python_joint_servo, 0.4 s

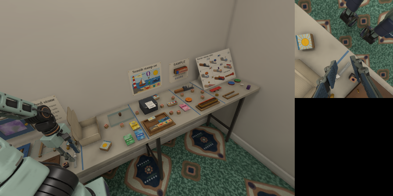R joints -56 24 -53 136 26 36 108, 338 27 922, -5 -8 -100, -82 57 0, 38. Torso joints 379. Base. Camera -216 -201 1519, 76 -30 -58, -44 -89 -11
arm.servo_j([-0.985, 0.424, -0.926, 2.369, 0.454, 0.622, 1.881])
arm.gripper.move(0.038)
torso.move(0.379)
base.move(0.000, 0.000, 0.000)

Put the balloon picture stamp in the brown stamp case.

arm.servo_j([-0.966, 0.607, -0.788, 2.079, 0.515, 0.756, 1.929])
